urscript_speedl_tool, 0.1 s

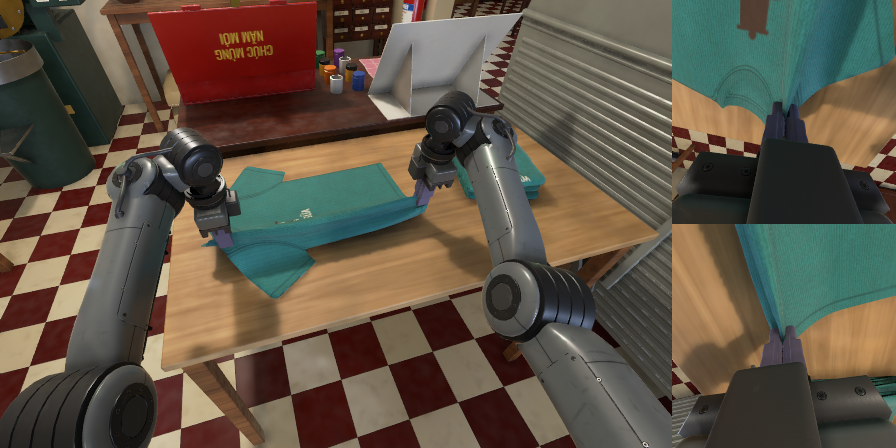R 194 480 547, -3 99 10, -27 -11 96, 6. L -222 481 423, -3 99 10, 27 11 -96, 6. Base. Head -16 46. Camera 1335, 0 72 70, 100 0 0

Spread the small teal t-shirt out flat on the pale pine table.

speedl(in_tool([-0.001, 0.016, -0.067, -0.21, -0.01, -0.01]), a=5) # right
rq_move(236) # right
speedl(in_tool([-0.003, -0.017, -0.067, 0.21, 0.02, -0.01]), a=5) # left
rq_move(235) # left
set_base([0.000, 0.000, 0.00])
set_head([0.00, 0.00])
